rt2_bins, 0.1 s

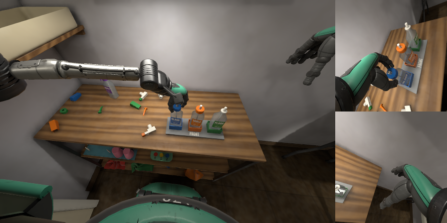R 477 -352 355, 0 0 -100, 98 -18 0, 96, tips 15 -12 123, 21 106 124, 4 106 125, -13 107 122, -28 104 102. L 449 6 172, -1 0 -100, -71 71 1, 40, tips 15 -19 124, 23 -74 125, 6 -74 125, -10 -40 66, -22 -39 59. Base. Camera 127 9 544, 62 8 -78, 11 -99 -1

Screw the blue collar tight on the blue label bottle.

0 128 128 128 128 128 128 0 128 128 128 128 128 128 128 128 128 128 128 128 128 128 128 128 128 128 128 129 167 150 128 128 128 128 128 128 128 128 128 128 128 128 128 128 128 128 128 128
